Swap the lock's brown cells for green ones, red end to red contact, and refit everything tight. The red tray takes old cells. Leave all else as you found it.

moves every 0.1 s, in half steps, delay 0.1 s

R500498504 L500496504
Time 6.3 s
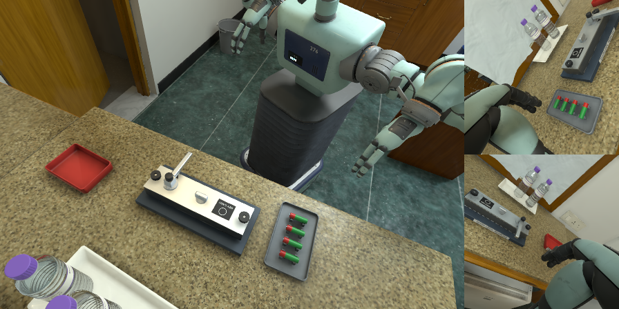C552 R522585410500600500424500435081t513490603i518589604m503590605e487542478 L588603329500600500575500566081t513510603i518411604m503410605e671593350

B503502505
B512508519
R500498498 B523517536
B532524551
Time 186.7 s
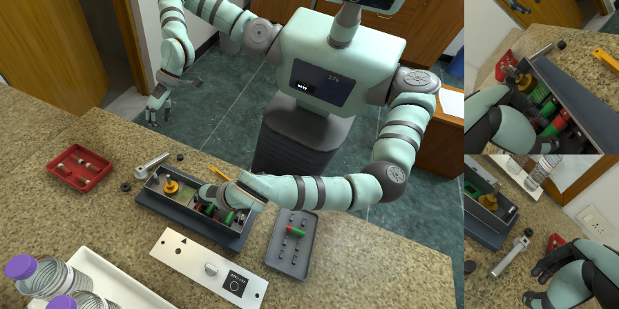C552 R460633381500600500435500424019t513524604i520555605m506555605e467573471 L500650321500600500590500457007t512474604i513447605m505463562e593606317

hold
Lt500497500i500502500
Lt500495500i500504500
hold
Lt500499500i500501500
Lt501495498i501504498m500500499
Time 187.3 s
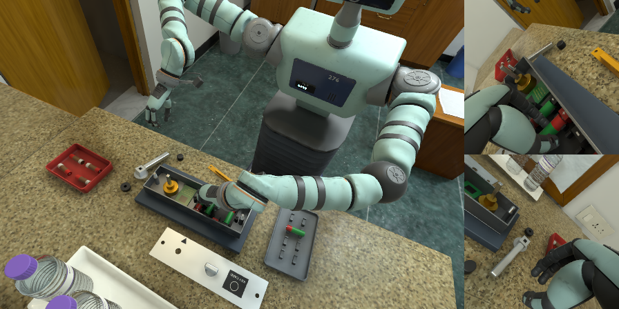C552 R460633381500600500435500424019t513524604i520555605m506555605e467573471 L500650321500600500590500457004t512473605i513449605m505463562e593606317

L502498500t501493498i501506498m500500497
Lt501493498
L504494500t501493498i501506498m500500497
L504492500m500500497
L502490502
L502488502
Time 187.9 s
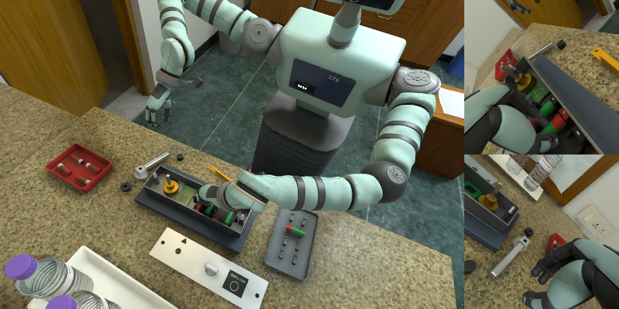C552 R460634381500600500435500424019t513524604i520555605m506555605e467573471 L500650320500600500590500457003t513472604i513449605m505463558e593606317

Lt500493498m500500497
hold
hold
hold
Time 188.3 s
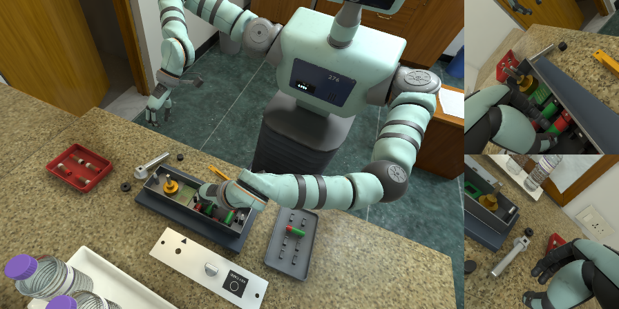C552 R460633381500600500435500424019t513524604i520555605m506555605e467573471 L500649321500600500590500457000t513470604i514452604m505463555e593605317

Lt500497500i500502500
Lt500501500i500499500m500500501
L504486500
L504466500i500499500
L512446500498512498500t500502500i500498500m500500501
L530438497496534496500t500504501i499496501m500501503
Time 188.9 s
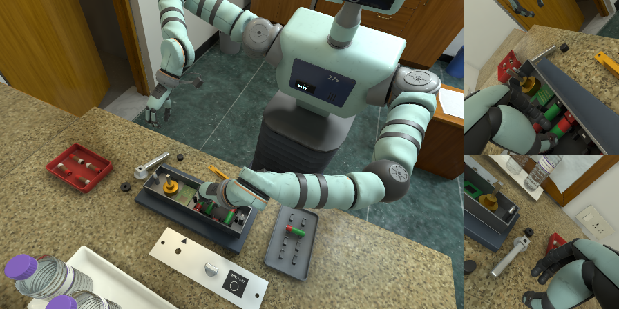C552 R460634380500600500435500424019t513524604i520555605m506555605e467573471 L500646320500600500590500457002t513471604i514451604m505463556e593604317

L550446492494550492500i499496501m500501504
L573466485494558490500t500503500i499497501m500500504
L585486481492560492500t500502500i500498500m500500504
L589498481490562494500m500500502
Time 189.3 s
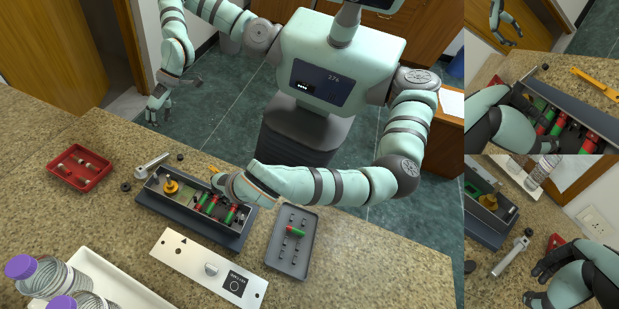C552 R460633381500600500435500424019t513524604i520555605m506555605e467573471 L511635318504600495570493429007t513475605i513447605m505464559e594598315

L591506481492564494500i500499500m500500502e533498483
L591512481494562494500
L591516481496562496500
L589518481500562498500
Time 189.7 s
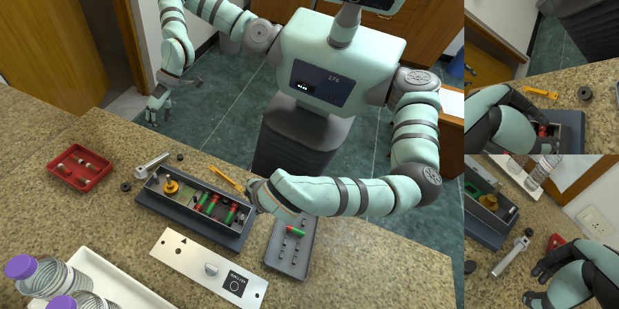C552 R460634381500600500435500424019t513524604i520555605m506555605e467573472 L530637314503599486530486406009t513476605i513446605m505464562e603599311

L589524481500562498500
L589526481500564498500
L577526483500556496500
L561522486500542496500
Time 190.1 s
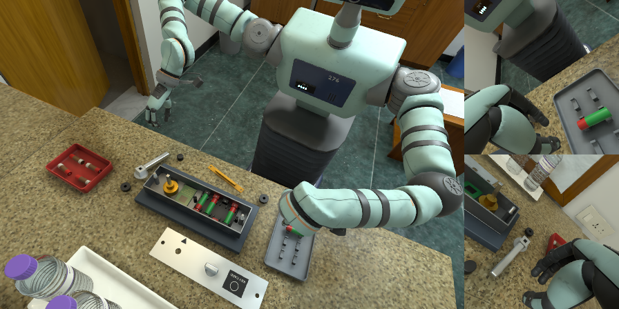C552 R460633381500600500435500424019t513524604i520555605m506555605e467573472 L549642310496599486483485403009t513476605i513445605m505464562e614601307

L540514493500528498500
L518506499
L506500500
L502498500500502500500
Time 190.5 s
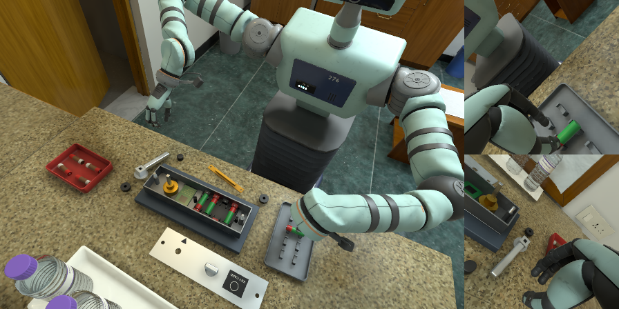C552 R460633381500600500435500424019t513524604i520555605m506555605e467573472 L557645308494599487462485408009t513476605i513445605m505464562e619602306

hold
hold
L504514502
L504530502
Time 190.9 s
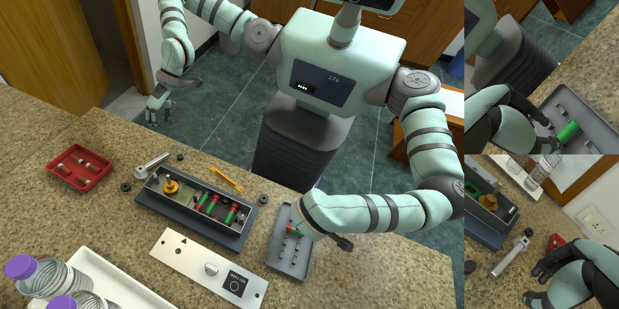C552 R460633381500600500435500424019t513524604i520555605m506555605e467573472 L557645308494599487462486409009t513476605i513445605m505464562e619602306

L504532502
L504528502
L502522500
L502516498t500497500i500502500
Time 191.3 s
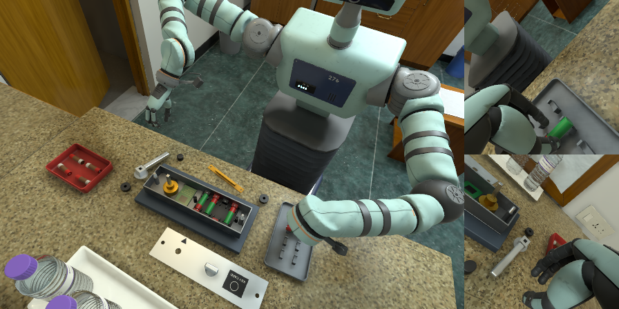C552 R460634380500600500435500424019t513524604i520555605m506555605e467573471 L557653308494599487462486409009t513476605i513445605m505464562e619607307

L502508500t500494500i500505500
L502502500
Lt500495500i500505500
L502498502t500497499i500503499
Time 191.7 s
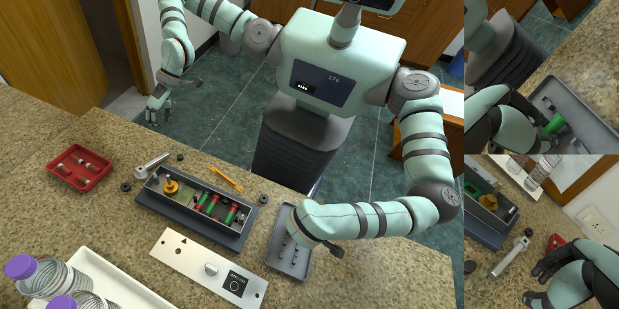C552 R460633381500600500435500424019t513524604i520555605m506555605e467573472 L557655307494599487462486409004t513472605i513448606m505464562e619609307

Lt501493497i501507497m500500498
Lt501492497i501508497m500500497
Lt501491497i501509497
Lm500500497
L500484502500494500500m500500497
L496458502500486500500
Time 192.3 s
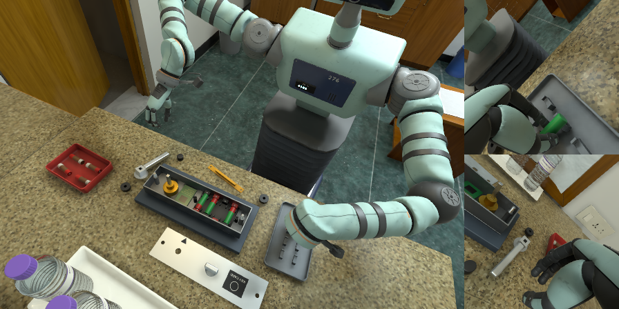C552 R460634381500600500435500424019t513524604i520555605m506555605e467573471 L557655308494599487462486409003t513471604i513449605m505463559e619609307

L480444509500470500500m500500497
L453444520500448500500
L433452528500436500500
L423462533500432502500m500500498
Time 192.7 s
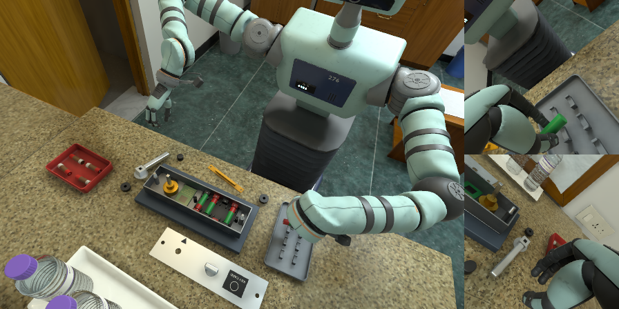C552 R460633381500600500435500424019t513524604i520555605m506555605e467573472 L552645310498599485485485402003t513471604i513449605m506463556e616603307

L421472537502430502500
L421478537504430502500
L419482531506432506500m500499498
L415484523508432508500
